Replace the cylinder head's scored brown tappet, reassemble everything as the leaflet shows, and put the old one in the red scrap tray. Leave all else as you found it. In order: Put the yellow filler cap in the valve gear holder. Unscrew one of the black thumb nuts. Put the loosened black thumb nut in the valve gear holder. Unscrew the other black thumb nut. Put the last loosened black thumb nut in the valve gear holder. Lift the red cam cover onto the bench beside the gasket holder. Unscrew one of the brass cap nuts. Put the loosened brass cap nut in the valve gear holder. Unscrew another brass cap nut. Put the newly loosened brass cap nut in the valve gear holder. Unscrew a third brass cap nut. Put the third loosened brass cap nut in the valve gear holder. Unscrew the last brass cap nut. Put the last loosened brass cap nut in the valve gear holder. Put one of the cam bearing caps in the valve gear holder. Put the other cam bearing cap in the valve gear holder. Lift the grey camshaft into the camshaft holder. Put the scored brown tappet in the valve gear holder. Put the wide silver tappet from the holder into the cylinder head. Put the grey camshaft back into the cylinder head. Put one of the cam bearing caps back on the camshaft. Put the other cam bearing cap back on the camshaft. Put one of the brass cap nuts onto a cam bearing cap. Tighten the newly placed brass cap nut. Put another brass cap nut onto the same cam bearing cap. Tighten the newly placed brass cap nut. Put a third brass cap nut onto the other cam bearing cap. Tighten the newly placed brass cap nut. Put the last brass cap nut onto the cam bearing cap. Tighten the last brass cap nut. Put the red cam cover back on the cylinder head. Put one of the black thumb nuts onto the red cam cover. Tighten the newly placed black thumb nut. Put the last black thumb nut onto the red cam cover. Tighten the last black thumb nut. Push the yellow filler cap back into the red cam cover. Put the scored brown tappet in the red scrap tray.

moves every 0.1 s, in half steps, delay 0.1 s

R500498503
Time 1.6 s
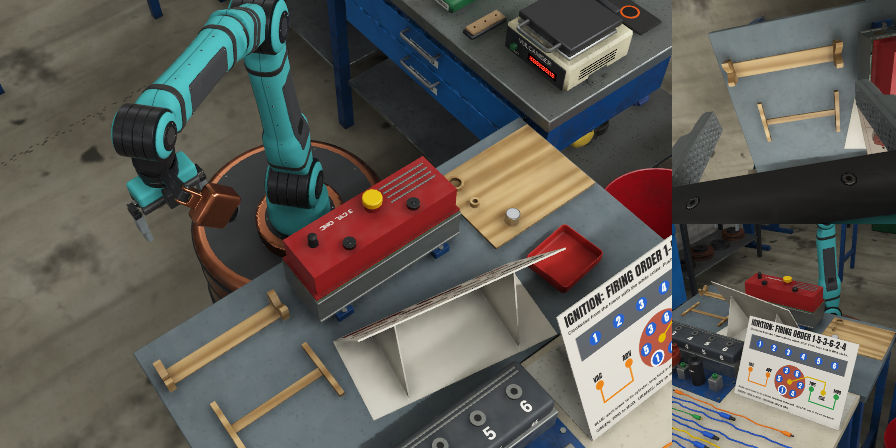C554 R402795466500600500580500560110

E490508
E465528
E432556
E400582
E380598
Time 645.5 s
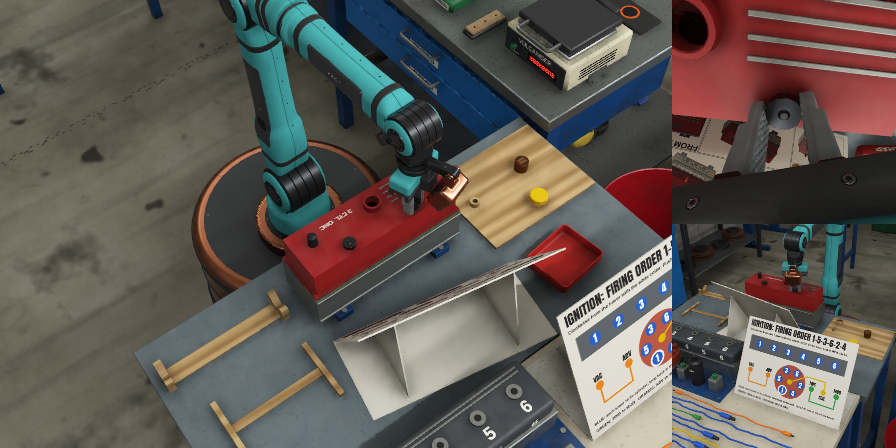C554 R511841501500600500573500568027

R500498503500606500500
R501498503500592500500
R501498502500578500500
R500498502500556500500
hold
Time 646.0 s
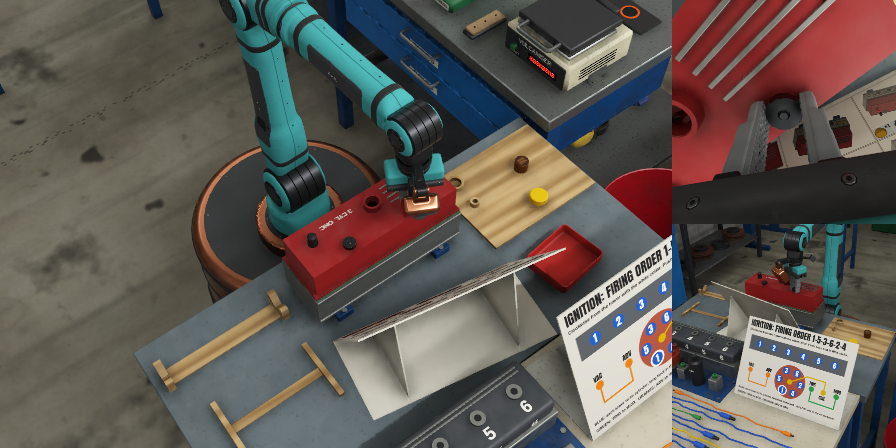C554 R511841501500600500600500504027

hold
hold
hold
R500498504500528500500
R500498504500556500500
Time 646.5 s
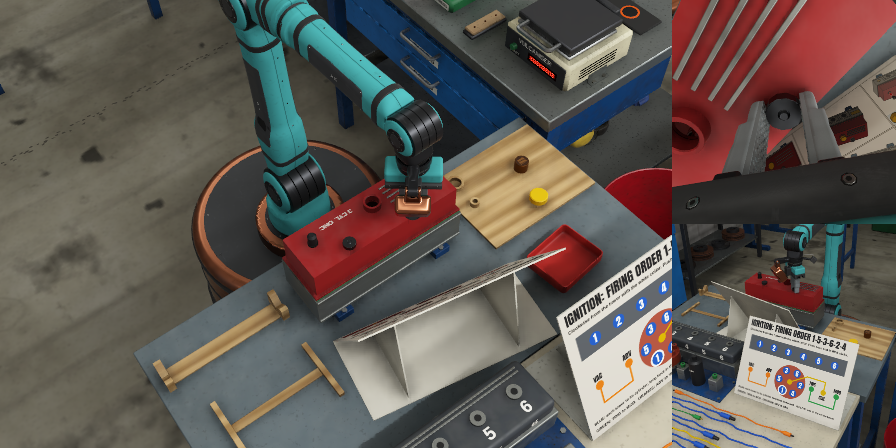C554 R511841502500600500599500487026

R500498502500574498500
R500498502500572498500
R501498502500550500500
hold
hold
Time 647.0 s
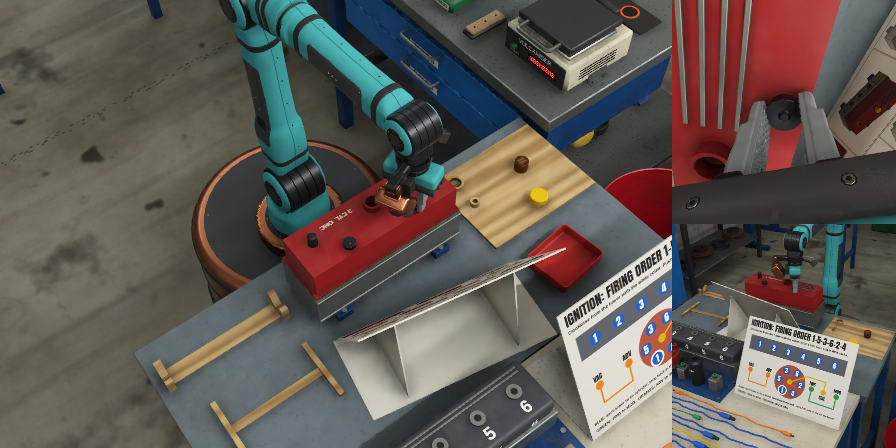C554 R511841502500600500585500447025

R498498501500504500500
hold
R498498501500504500514
R498498501500502500513
hold
hold
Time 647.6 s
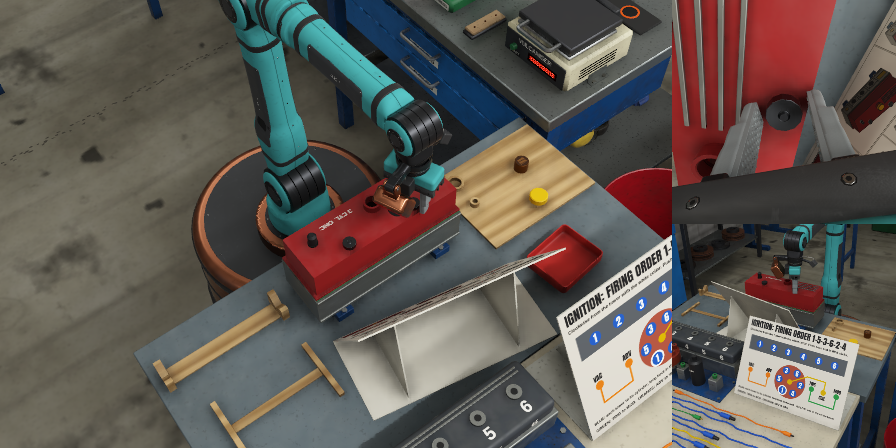C554 R511841502500600500584500445038

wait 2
R499480503
R502460503500496500500
R511448505500484500500
R522448512500470500500
R546458521500460500500
R566468530500458500500
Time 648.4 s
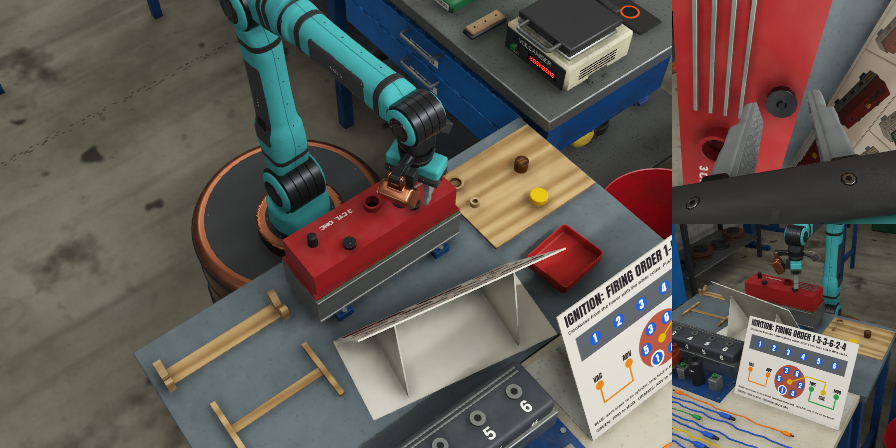C554 R513833502500600500588500453038

R588484539499456498500
R602500545499456498518
R611512550500458500500
R616522550500462500500
R615530549500464500500
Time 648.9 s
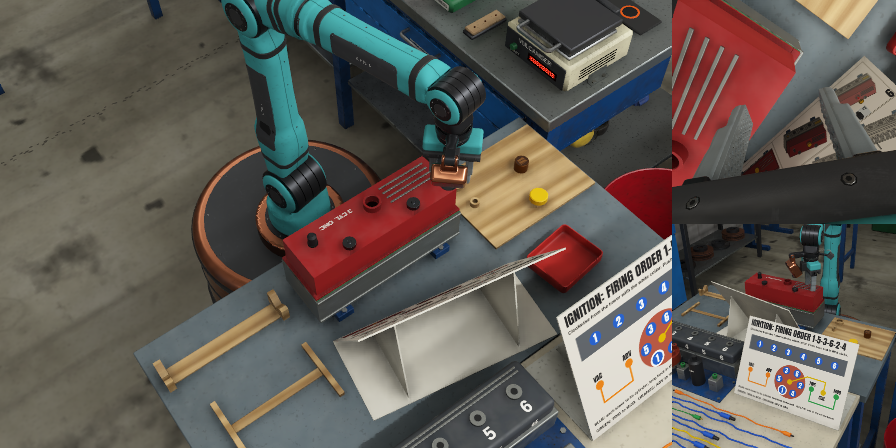C554 R535831512499600499599501488056

R613538550502464498500
R608546548502464498500
R607552546502464498500
R603560544500466498500
R599566544500464498500
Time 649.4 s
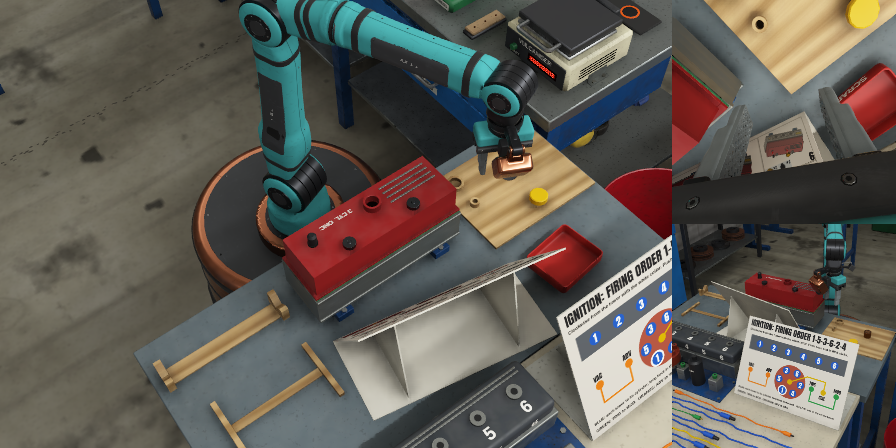C554 R558840521499600500599501514056

R592576540500464498500
R586586536500462498500
R570598531501460498500
R554602525501460498500
R531588514501468498500
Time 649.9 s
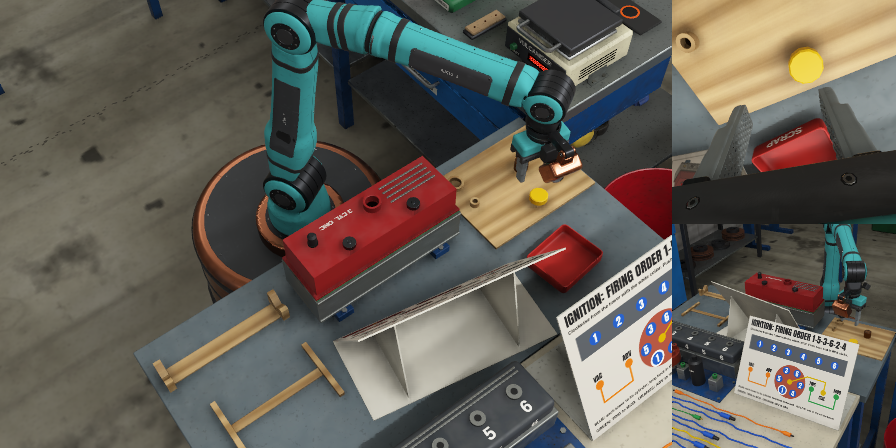C554 R579858530499600500591501542056

R515566506501478498500
R502536501501488498500
hold
hold
hold
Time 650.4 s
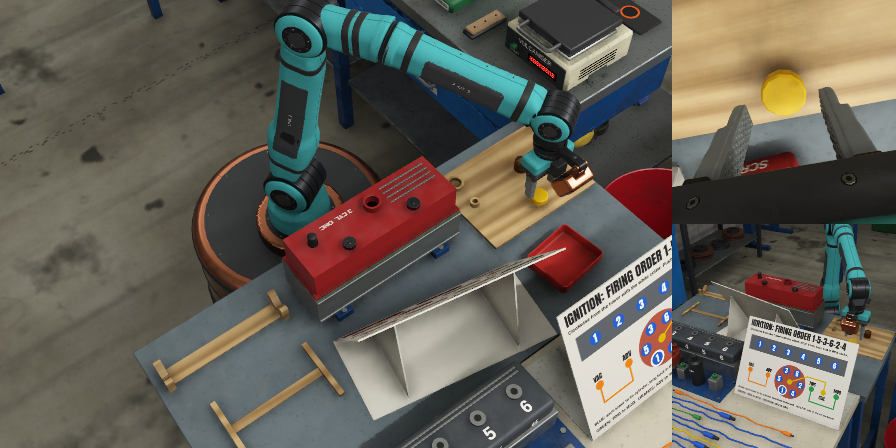C554 R584872532500600500582500557056

hold
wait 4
R497510498
R497524498
R498536499
R497538501
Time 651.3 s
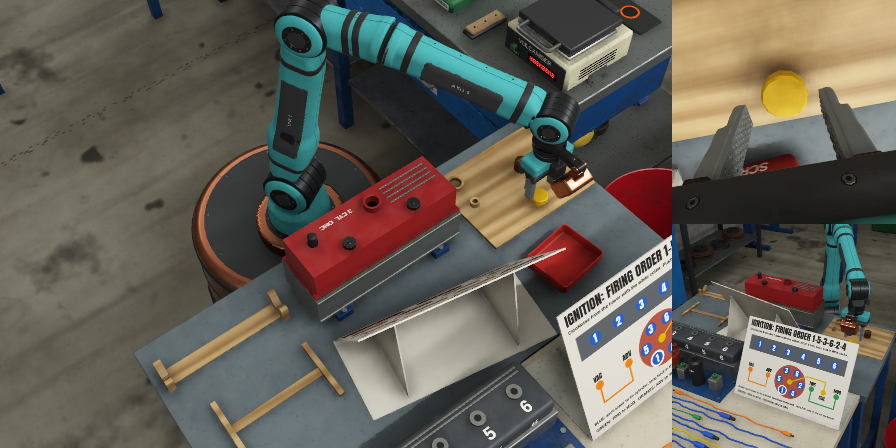C554 R584874532500600500582500557056

R497530501
R497518501
hold
hold
hold
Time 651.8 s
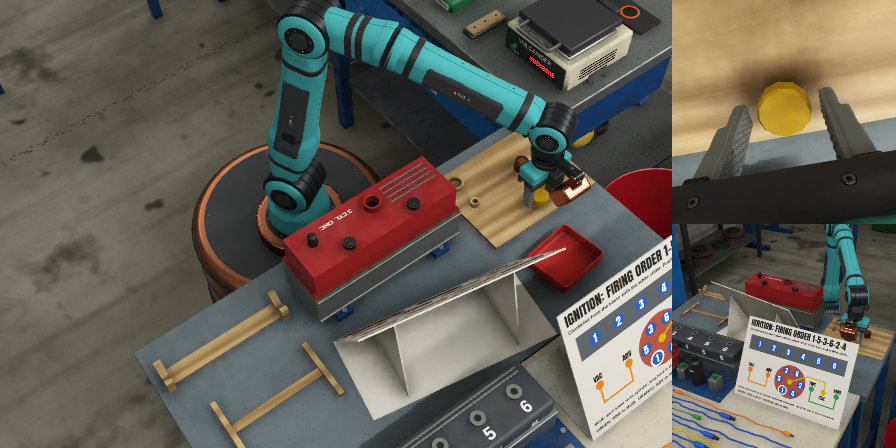C554 R584880532500600500582500557056

R498498499500500500460
R498498499500500500460
R497498501500500500460
R497496501500500500490
R497496501498500499490
R497496501498500499490
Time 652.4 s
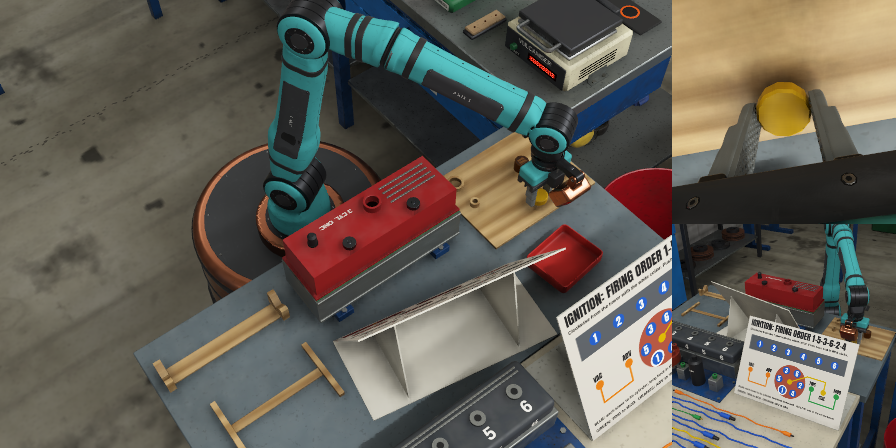C554 R584880532500600500582500557040

hold
R497498501
hold
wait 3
R497476501
R496450499
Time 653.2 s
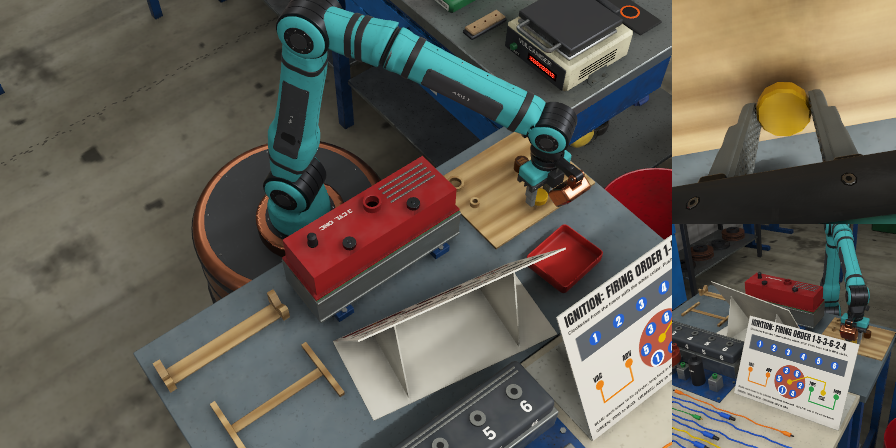C554 R584880532500600500582500557040

R485416497
R471392492
R450382487
R433386480
R417396476
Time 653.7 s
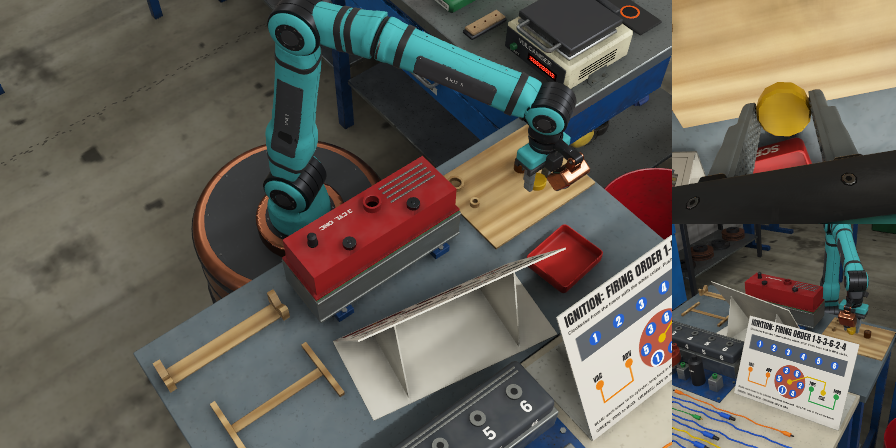C554 R579863530501600499582500557040

R406406474
R398416471
R392424469
R387432466
R385436466
